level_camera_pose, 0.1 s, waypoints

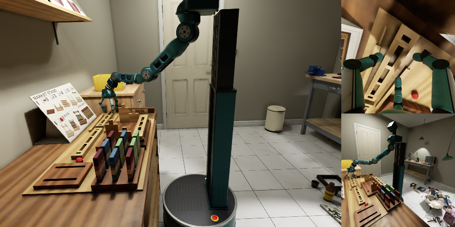R -450 409 1328, 0 100 0, 100 0 2, 78, tips 0 -48 152, 40 23 153, -41 23 153. Base. Camera 472, -1 32 95, 100 3 0
R387602582500600500600500502078t500500500i500500500m500500500 B500500500

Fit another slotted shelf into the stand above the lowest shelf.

R387608582500600500600500502077
